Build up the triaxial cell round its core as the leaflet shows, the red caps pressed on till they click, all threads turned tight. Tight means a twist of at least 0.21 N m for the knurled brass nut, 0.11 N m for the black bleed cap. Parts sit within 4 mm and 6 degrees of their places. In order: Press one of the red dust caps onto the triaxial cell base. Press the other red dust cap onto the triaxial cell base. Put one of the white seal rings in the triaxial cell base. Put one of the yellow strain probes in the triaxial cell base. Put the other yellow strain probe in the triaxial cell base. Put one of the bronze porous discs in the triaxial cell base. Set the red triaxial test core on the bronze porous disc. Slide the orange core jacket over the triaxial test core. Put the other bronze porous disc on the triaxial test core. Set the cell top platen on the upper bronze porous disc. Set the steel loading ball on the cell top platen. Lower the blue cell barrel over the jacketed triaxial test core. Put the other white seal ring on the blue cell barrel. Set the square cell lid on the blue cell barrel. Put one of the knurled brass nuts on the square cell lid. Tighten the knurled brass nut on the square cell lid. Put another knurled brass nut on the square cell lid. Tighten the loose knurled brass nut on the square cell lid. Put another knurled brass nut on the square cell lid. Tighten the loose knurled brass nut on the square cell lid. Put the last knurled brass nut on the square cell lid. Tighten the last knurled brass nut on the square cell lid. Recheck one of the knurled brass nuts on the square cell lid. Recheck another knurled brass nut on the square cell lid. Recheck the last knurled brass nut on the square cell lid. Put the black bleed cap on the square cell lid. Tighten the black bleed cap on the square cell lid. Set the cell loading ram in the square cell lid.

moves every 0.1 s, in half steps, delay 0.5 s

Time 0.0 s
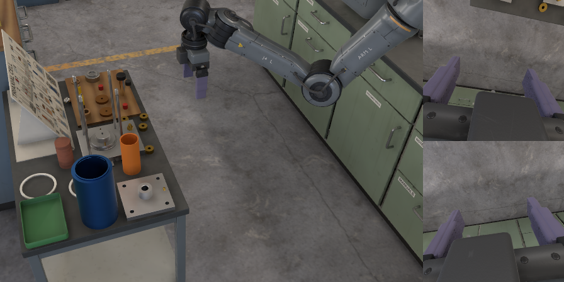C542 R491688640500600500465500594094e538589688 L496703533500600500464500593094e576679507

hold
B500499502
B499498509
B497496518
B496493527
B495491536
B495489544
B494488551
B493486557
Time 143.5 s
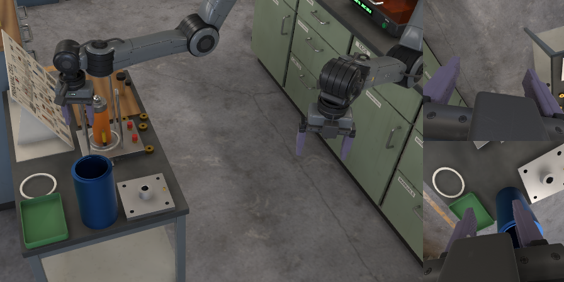C542 R416733523500600500600500501054e499679557 L573703464500600500401500512094e634678524

R498500505
hold
hold
hold
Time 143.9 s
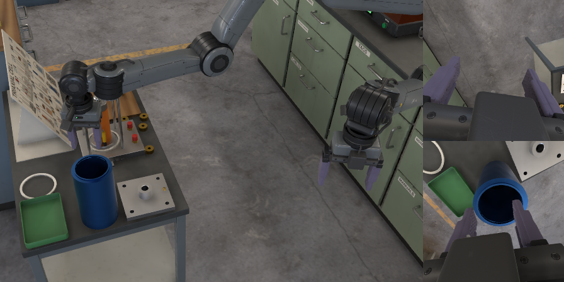C542 R425733500500600500600500502054e507679534 L582702441500600500401500511094e642678501

hold
hold
hold
R500520500
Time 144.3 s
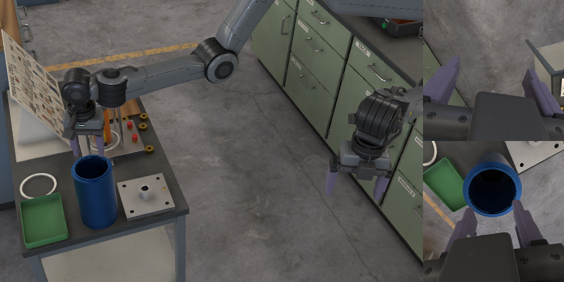C542 R426732495500600500600500501054e509679529 L584703437500600500401500512094e644678496

R500542500
R502558499
R500564500
R500556500
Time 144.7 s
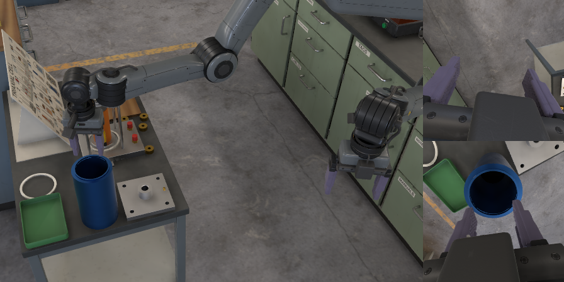C542 R426733495500600500600500502054e509679529 L584703437500600500401500511094e644678496

R500542500501502502522
R499532498
R500526500500500500500
R500514500
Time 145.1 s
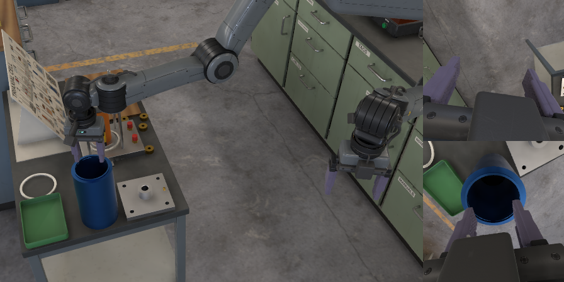C542 R426741495500600500600500501054e509678527 L584703436500600500401500511094e644678496

R500504500
hold
hold
hold
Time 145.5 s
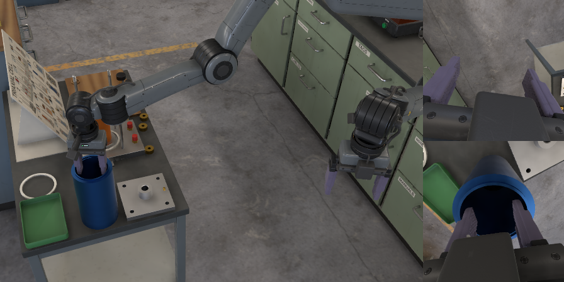C542 R426751495500600500600500501054e509677525 L584703436500600500401500511094e644678496

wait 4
R500496500
R500490500500500500504
R500480500
R497470499
R490468498
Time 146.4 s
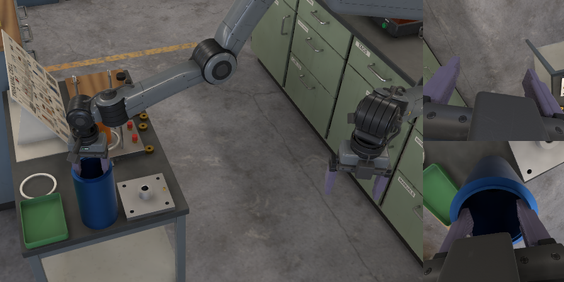C542 R426753495500600500600500501066e508677525 L584703436500600500401500511094e644678496

hold
hold
hold
hold
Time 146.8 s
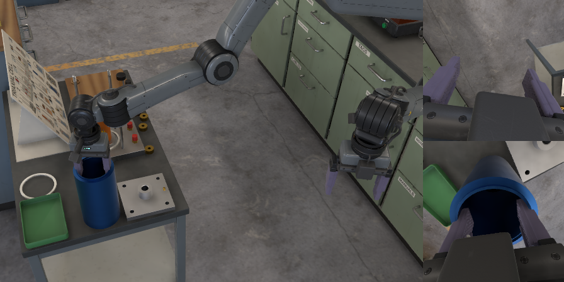C542 R428752495501600500600499501066e509678525 L585703437500600500401500511094e644678496

hold
hold
R495480498e502494504 L497492499e500492500
R495466498e502482504 L497480499e500480500
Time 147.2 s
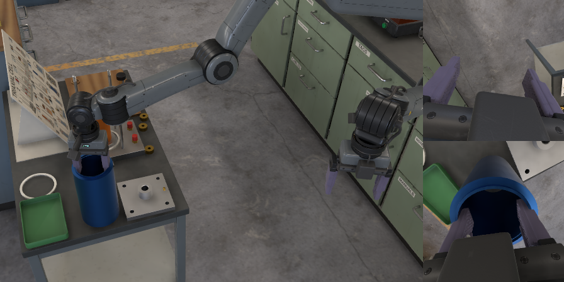C542 R427751495500600500600500501066e509678525 L585703437500600500401500511094e644678496

R493452499e502468504 L495464498e500466500
R493440499e502462504 L495454498e499458498
R496434500e503460503 L496448500e499456498
R495442498e503460501 L497454499e500458500
R495450498e501460502 L497460499e500460500
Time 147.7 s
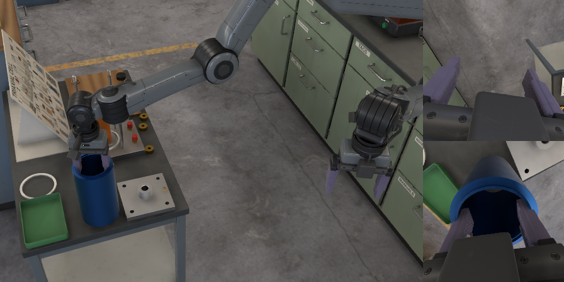C542 R427748495500600500600500501066e509676526 L585700437500600500401500511094e644676496

R495446498e501462502 L497460499e500460500
R496444500e501462502 L496460500e500460500
R495448498e501460502 L496460500e500460500
R497450497e501460502 L497460499e501460502
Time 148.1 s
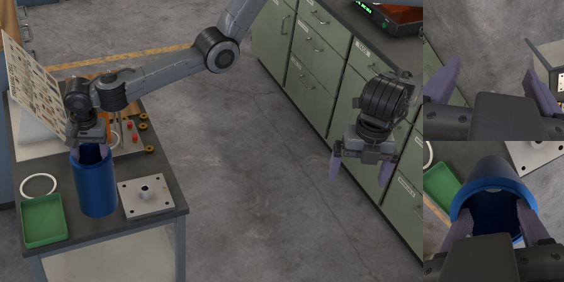C542 R427738495500600500600500501066e509667526 L584690436500600500401500512094e644667496

R496448500e501460502 L497460499e500460500
R496448500e500460500 L496462500e500460500
R495452498e500460500 L497466499e501462502
R495464498e499462498 L497476499e502466504
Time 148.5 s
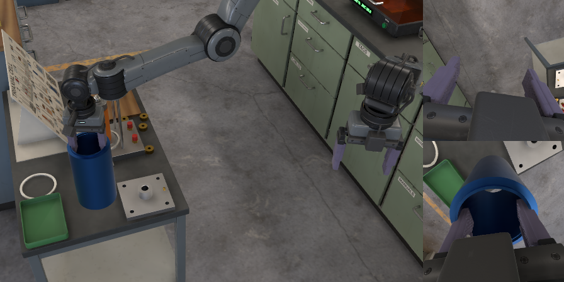C542 R427729495500600500600500501066e509658526 L584681437500600500401500511094e644658496

R496478500 L497490499
hold
hold
R495484498
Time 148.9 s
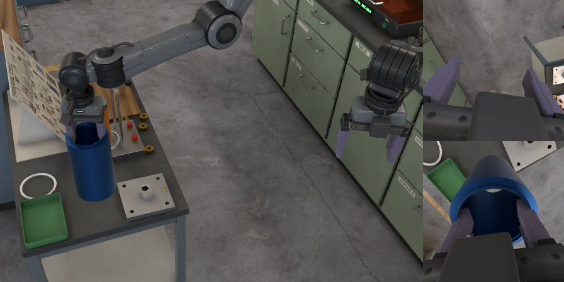C542 R427720495500600500600500501066e509649526 L584673437500600500401500512094e644649496

hold
hold
hold
R492464517498500501511
